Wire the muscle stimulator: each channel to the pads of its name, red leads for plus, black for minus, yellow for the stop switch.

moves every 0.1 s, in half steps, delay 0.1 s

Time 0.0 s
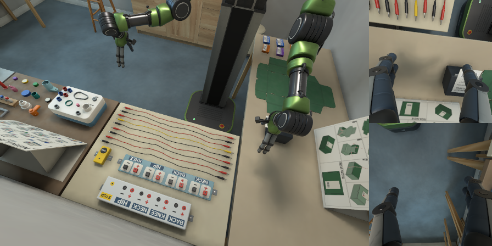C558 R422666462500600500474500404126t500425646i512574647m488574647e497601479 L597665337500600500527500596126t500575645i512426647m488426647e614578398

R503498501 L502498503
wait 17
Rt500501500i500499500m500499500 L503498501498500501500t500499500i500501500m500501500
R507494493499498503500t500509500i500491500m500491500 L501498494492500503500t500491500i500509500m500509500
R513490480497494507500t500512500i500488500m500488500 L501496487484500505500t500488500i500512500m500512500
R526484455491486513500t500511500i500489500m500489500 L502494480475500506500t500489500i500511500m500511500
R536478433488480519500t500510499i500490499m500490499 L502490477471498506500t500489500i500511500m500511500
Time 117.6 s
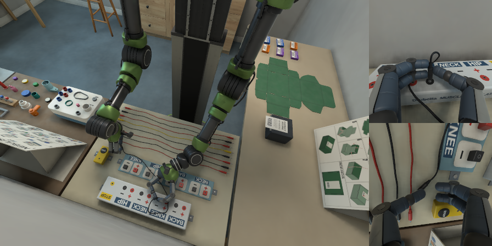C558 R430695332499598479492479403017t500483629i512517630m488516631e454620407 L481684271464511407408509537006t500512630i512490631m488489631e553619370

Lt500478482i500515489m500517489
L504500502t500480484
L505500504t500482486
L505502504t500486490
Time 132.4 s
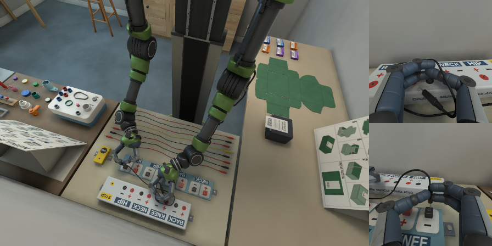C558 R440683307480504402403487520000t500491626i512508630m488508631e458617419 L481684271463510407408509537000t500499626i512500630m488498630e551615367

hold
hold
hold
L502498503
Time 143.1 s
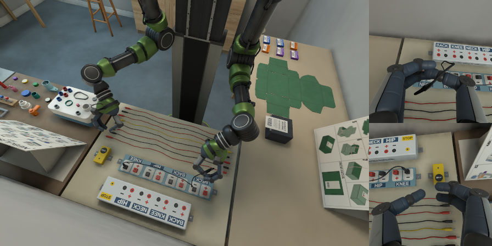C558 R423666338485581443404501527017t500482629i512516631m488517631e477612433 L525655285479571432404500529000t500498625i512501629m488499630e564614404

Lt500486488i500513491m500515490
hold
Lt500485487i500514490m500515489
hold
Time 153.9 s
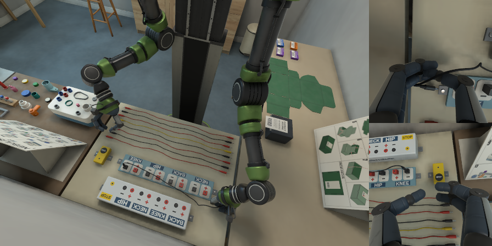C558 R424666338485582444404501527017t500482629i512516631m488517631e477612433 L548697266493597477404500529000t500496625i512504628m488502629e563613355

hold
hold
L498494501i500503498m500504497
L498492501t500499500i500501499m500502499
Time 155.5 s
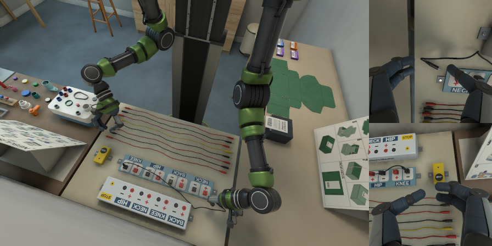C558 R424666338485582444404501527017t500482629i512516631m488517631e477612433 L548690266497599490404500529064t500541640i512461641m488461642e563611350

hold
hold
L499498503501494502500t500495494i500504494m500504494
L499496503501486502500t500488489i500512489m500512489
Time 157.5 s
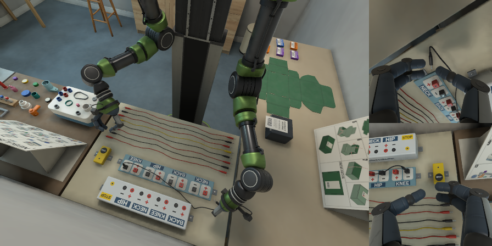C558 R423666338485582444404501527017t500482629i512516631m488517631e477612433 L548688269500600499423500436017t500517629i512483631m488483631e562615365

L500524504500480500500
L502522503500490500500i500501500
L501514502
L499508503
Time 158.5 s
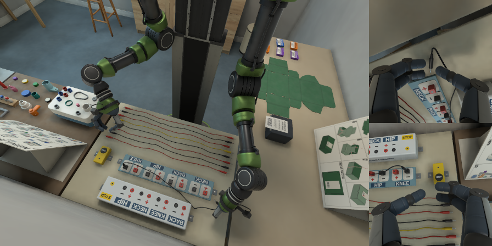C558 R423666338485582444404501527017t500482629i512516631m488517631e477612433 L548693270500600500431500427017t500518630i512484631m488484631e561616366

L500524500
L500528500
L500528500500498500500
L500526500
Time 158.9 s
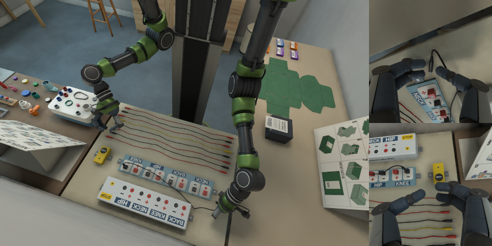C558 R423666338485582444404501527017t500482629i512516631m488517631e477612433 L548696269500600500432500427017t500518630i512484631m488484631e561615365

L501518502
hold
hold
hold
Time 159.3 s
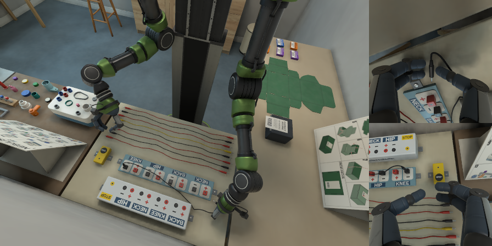C558 R423666338485582444404501527017t500482629i512516631m488517631e477612433 L548701269500600500432500426017t500518630i512484631m488484631e561615363

L500500500498490501500
L502502499498482501500
L502510499500484500500
L503518501
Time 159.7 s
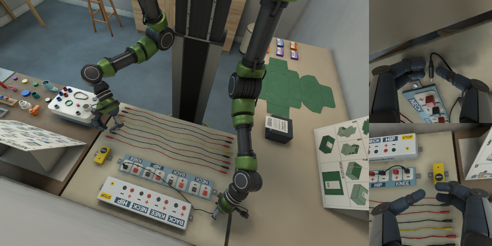C558 R423666338485582444404501527017t500482629i512516631m488517631e477612433 L548701269500600500436499423017t500518630i512484631m488484631e561615364

L501520502
L502520503t500501501
Lt500497501i500505500m500505500
Lt500497502
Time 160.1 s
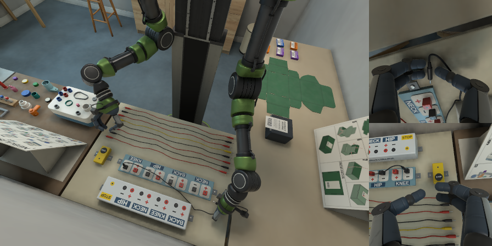C558 R423666338485581444404501527017t500482629i512516631m488517631e477612433 L548702268500600499439499421015t500516628i512484630m488484630e561615363

hold
L503518508502500499500t500498502i500504501m500504501
Lt500498502i500504501m500504501
Lt500498502i500504501m500504501
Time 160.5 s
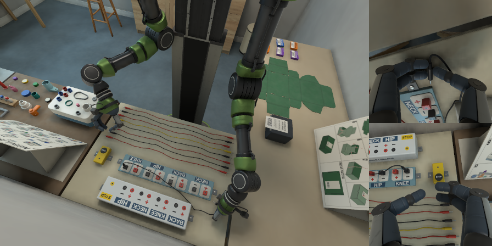C558 R423666338485582444404501527017t500482629i512516631m488517631e477612433 L548702268500600499439499421007t500512627i512488630m488489630e561615363

L503518508t500502502i500500501m500499501
Lt500499501i500501500m500501500
Lt500497499i500503499m500503499
Lt500496499i500503499
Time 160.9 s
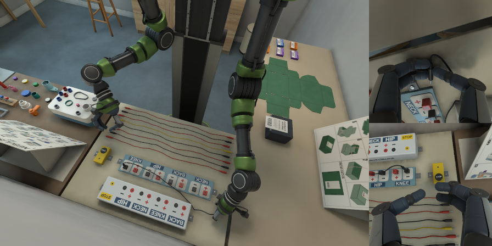C558 R423666338485581444404501527017t500482629i512516631m488517631e477612433 L548702268500600499439499421005t500512627i512490630m488490630e561615363

L503514508
L503510508
L501506506
L501504506
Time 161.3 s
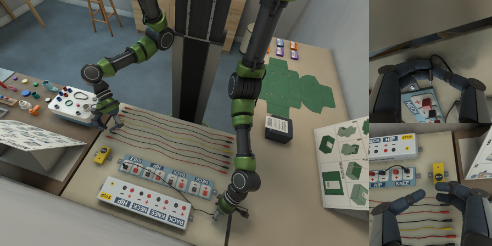C558 R423666338485582444404501527017t500482629i512516631m488517631e477612433 L548702268500600499439499421003t500511627i512491629m488491629e561615363

hold
L501502506
L501500506
hold
L500494504
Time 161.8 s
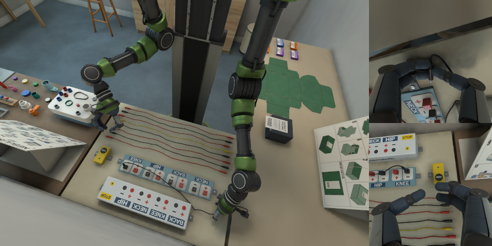C558 R423666338485582444404501527017t500482629i512516631m488517631e477612433 L548702268500600500439500421004t500511627i512491630m488491630e561615363

L500486504i500503499
L499472503m500503498
L501458502
L501458502
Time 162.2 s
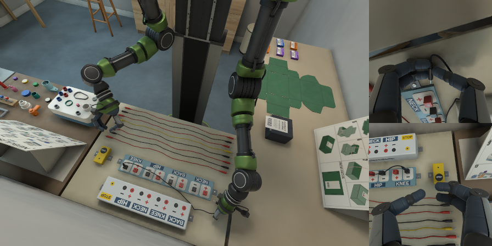C558 R424666338485582444404501527017t500482629i512516631m488517631e477612433 L549700269500600500439500421004t500511628i512491630m488491630e561615365

L501470502
hold
hold
hold
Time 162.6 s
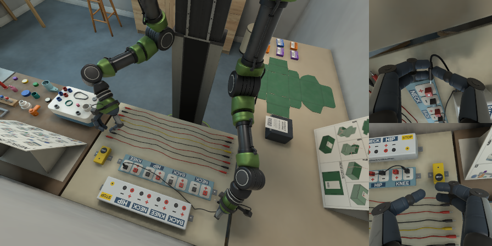C558 R423666338485582444404501527017t500482629i512516631m488517631e477612433 L549695269500600500439500421004t500511628i512491630m488491630e561616366

L498492501496502500500t500494497i500505497m500505497
L497484502491506501500t500488492i500510494m500510494
L493468504481514500500t500481486i500515490m500516490
L492456505474520500500
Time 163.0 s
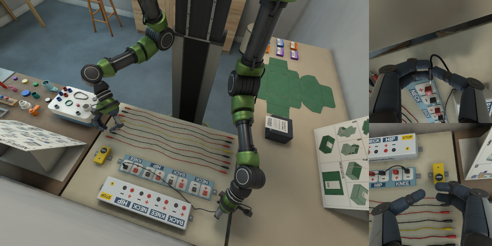C558 R423666338485582444404501527017t500482629i512516631m488517631e477612433 L548693269500600497437497422001t500509627i512492630m488491630e561616367

L489446505467524500500t500484489m500515491
L486446504464526499500t500484488i500515490m500516490
L482454504466528498500
L475462506468530499500i500516489m500517489
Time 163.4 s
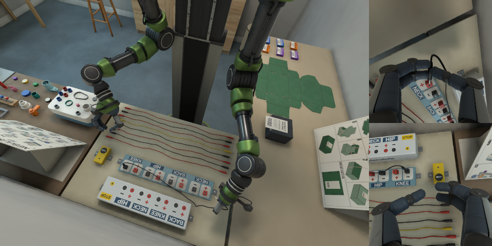C558 R423666338485582444404501527017t500482629i512516631m488517631e477612433 L547685269499598481428486432000t500508626i512492630m488491630e562617377

L470472505468532499500
L467476504468532499500
L467480507467530497500
L464480506467530497500
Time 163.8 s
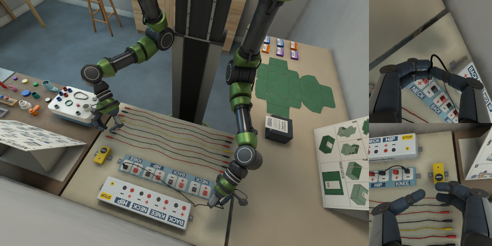C558 R423666338485582444404501527017t500482629i512516631m488517631e477612433 L541679269494592461416474453000t500508626i512492630m488491631e562617384

L462482507467528497500
L463480504467528497500
L464480506466526498500
L462480507465526496500
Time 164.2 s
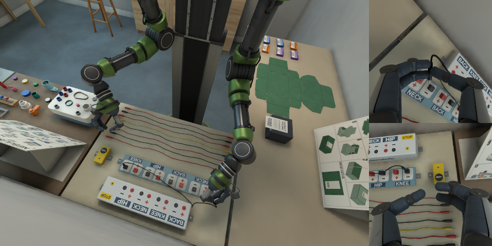C558 R423666338485582444404501527017t500482629i512516631m488517631e477612433 L535676269489584447410469470000t500508626i512492630m488491631e562617389

L461480506463524497500
L459480507463522497500
L459478507460520497500
L458478505460520497500
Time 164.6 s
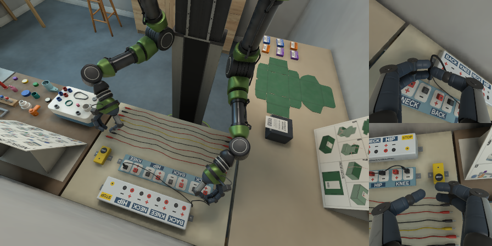C558 R423666338485582444404501527017t500482629i512516631m488517631e477612433 L527672270480570431406466493000t500508626i512492630m488491631e562616392

L457480506460518497500
L452482506460518497500
L444488509460518497500
L437494509460520497500
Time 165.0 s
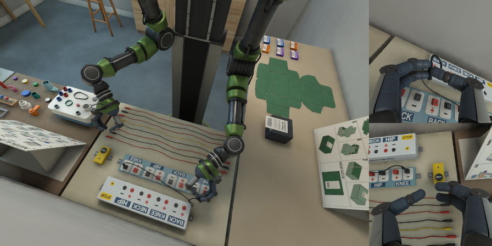C558 R423666338485582444404501527017t500482629i512516631m488517631e477612433 L519669271473552419406469511000t500508626i512492630m488491631e563616394

L428500510462518496500
L424504510462518496500
L418504512461516494500
L418504512460516492500
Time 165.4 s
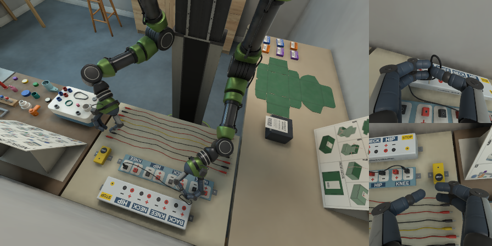C558 R423666338485582444404501527017t500482629i512516631m488517631e477612433 L507668272465533412407475528000t500508626i512492630m488491631e564616392

L413504512460514492500
L413506512459512490500
L415512508459508488500
L426520502462504484500
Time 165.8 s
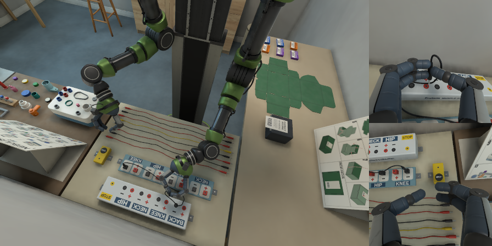C558 R423666338485582444404501527017t500482629i512516631m488517631e477612433 L493669274460516410409486538000t500508626i512492630m488491631e562617384

L444536493469498481500
L464550487478496481500
L481550488489494483500
L493540493497496488500
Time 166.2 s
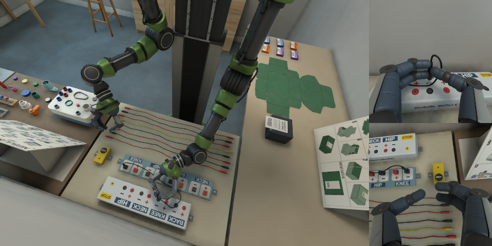C558 R423666338485582444404501527017t500482629i512516631m488517631e477612433 L482675272461502408408504539000t500508626i512492630m488491631e556616373

L498524497500498493500
hold
hold
hold
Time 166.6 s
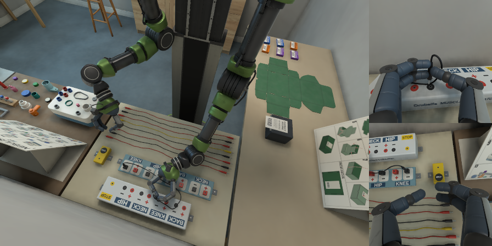C558 R423666338485582444404501527017t500482629i512516631m488517631e477612433 L481680271463502407408508537000t500508626i512492630m488491631e552615367

L503504508497500511500
L503508512496500519500
L504512510496500519500
L500510500
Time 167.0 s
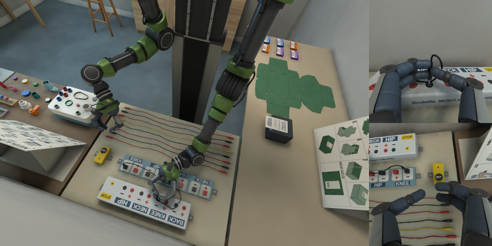C558 R423666338485582444404501527017t500482629i512516631m488517631e477612433 L482681273462499407407503538000t500508626i512492630m488491631e550615365

L499510494
L497508492
L500508496
L500506500
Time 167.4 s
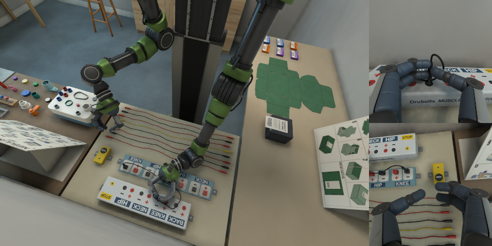C558 R423666338485582444404501527017t500482629i512516631m488517631e477612433 L481682272463497407407500537000t500508626i512492631m488491630e545612357

L501508502
L502508503
hold
L502504503e489492483
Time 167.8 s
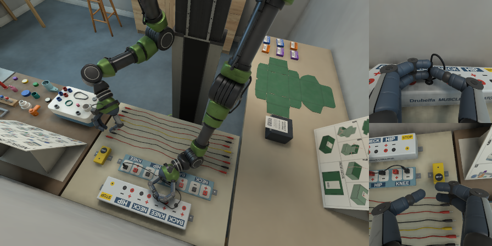C558 R423666338485582444404501527017t500482629i512516631m488517631e477612433 L481683272463497407407500537000t500508626i512492631m488491630e541609351

hold
hold
hold
L501500502e519516531
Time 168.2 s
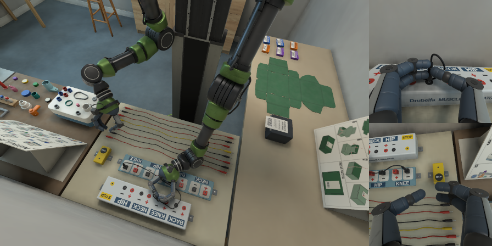C558 R423666338485582444404501527017t500482629i512516631m488517631e477612433 L481683272463496407407500537000t500508626i512492631m488491630e539608348

L501494502e536530558
L502486503
L501478502
L500466500
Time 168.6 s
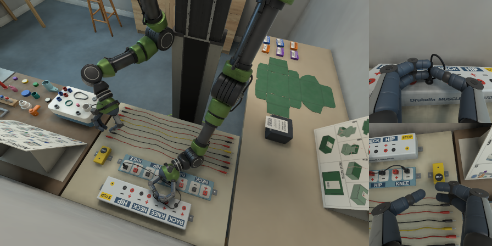C558 R423666338485582444404501527017t500482629i512516631m488517631e477613433 L482683272463498407407500537000t500508626i512492631m488491631e544612356

L502462503
L503470505
hold
hold
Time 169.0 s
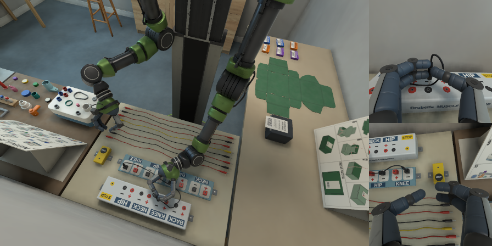C558 R423666338485582444404501527017t500482629i512516631m488517631e477612433 L481677272463497407407500537000t500508626i512492631m488491631e550615365

hold
hold
hold
R502506503e500508500 L501506502e500508500
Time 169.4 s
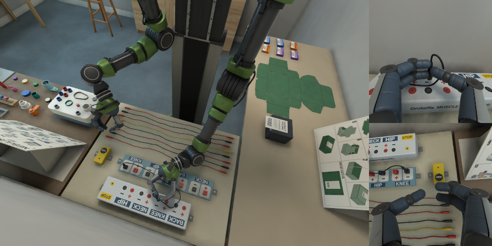C558 R423666338485582444404501527017t500482629i512516631m488517631e477612433 L481677272463497407407500537000t500508626i512492631m488491631e551615366

R502516503e500518500 L501516502e500518500
R501524502e500526500 L501524502e500526500
R501520502e499522498 L501518502e500520500
hold
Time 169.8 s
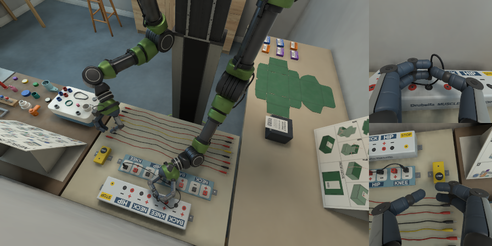C558 R423669338485582444404501527017t500482629i512516631m488517631e477615433 L482680272463497407407500537000t500508626i512492631m488491631e551617366

hold
hold
L500504504
L500506504
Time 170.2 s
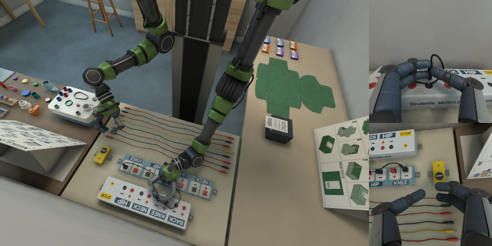C558 R423670338485582444404501527017t500482629i512516631m488517631e477616433 L482681272463497407407500537000t500508626i512492631m488491631e551619366

L500506500
L500504496
L501502490
L502500485
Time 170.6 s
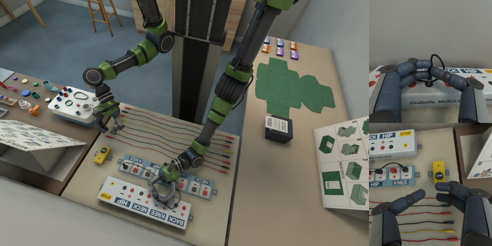C558 R424670338485582444404501527017t500482629i512516631m488517631e477616434 L481682272463497407407500537000t500508626i512492631m488491631e550618364

L503500482
L501500478
R500498500 L501500478
L500500481t500483487i500517488
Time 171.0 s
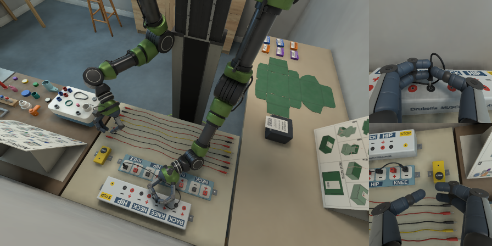C558 R424670338485582444404501527017t500482629i512516631m488517631e477616434 L481682269463497407407500538000t500508626i512492631m488491630e548617361

L499496491
L501490502
L502486518
L503486527
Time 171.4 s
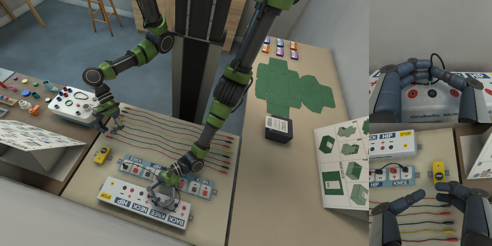C558 R423670338485582444404501527017t500482629i512516631m488517631e477616433 L481681267463497407407500537000t500509627i512492631m488491630e548617359

L501490532
L501494528
hold
hold
